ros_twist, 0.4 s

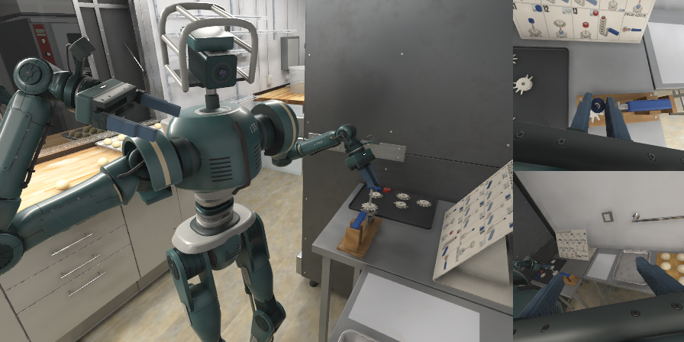R 230 -243 553, 67 64 -37, 67 -74 -8, 110. L 281 487 174, 61 -2 -79, -3 -100 0, 21. Base. Camera 721 -463 677, -68 60 -41, 68 73 -5

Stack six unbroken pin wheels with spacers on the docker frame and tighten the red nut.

right_twist: {linear: {x: 0.000, y: 0.000, z: 0.000}, angular: {x: 0.00, y: 0.00, z: 0.00}}
right_gripper: {position: 0.110}
left_twist: {linear: {x: -0.002, y: 0.001, z: -0.021}, angular: {x: 0.00, y: 0.00, z: 0.00}}
left_gripper: {position: 0.000}
cmd_vel: {linear: {x: 0.000, y: 0.000}, angular: {z: 0.000}}
